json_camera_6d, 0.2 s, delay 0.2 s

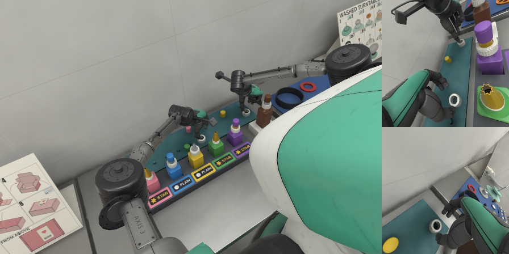R 247 -99 1007, 9 67 74, 70 -57 43, 46, tips 14 16 125, 24 77 126, 7 77 125, -10 40 65, -21 39 59. L 42 17 930, 10 67 74, -38 71 -59, 46, tips 15 -16 124, 24 -77 125, 6 -78 125, -10 -40 66, -21 -39 60. Base. Camera 776, -10 -66 -74
{"right": {"position": [0.247, -0.099, 1.007], "rotation": [-0.707, -0.479, 0.520, 0.701, -0.571, 0.427], "gripper": 0.046, "thumb": [0.014, 0.016, 0.125], "index": [0.024, 0.077, 0.126], "middle": [0.007, 0.077, 0.125], "ring": [-0.010, 0.040, 0.065], "little": [-0.021, 0.039, 0.059]}, "left": {"position": [0.042, 0.017, 0.930], "rotation": [0.920, 0.219, -0.324, -0.378, 0.713, -0.591], "gripper": 0.046, "thumb": [0.015, -0.016, 0.124], "index": [0.024, -0.077, 0.125], "middle": [0.006, -0.078, 0.125], "ring": [-0.010, -0.040, 0.066], "little": [-0.021, -0.039, 0.060]}, "base": [0.000, 0.000, 0.000]}

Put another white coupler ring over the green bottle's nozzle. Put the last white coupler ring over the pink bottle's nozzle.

{"right": {"position": [0.248, -0.097, 1.012], "rotation": [-0.708, -0.482, 0.516, 0.700, -0.575, 0.424], "gripper": 0.046, "thumb": [0.014, 0.017, 0.124], "index": [0.024, 0.077, 0.126], "middle": [0.007, 0.077, 0.125], "ring": [-0.010, 0.040, 0.065], "little": [-0.021, 0.039, 0.059]}, "left": {"position": [0.040, 0.021, 0.935], "rotation": [0.921, 0.224, -0.318, -0.377, 0.717, -0.586], "gripper": 0.046, "thumb": [0.015, -0.017, 0.124], "index": [0.024, -0.077, 0.125], "middle": [0.006, -0.078, 0.125], "ring": [-0.010, -0.040, 0.066], "little": [-0.021, -0.039, 0.059]}, "base": [0.000, 0.000, 0.000]}
